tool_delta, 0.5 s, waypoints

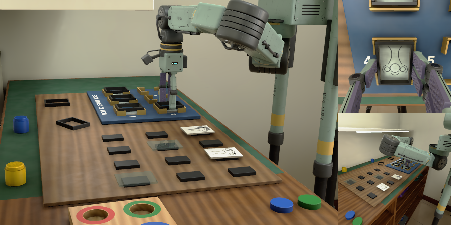R 9 358 1400, 0 100 1, -27 -1 96, 55. Base. Camera 1209, 1 27 96, 100 -2 0

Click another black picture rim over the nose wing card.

R501500497501500500515 B500500500
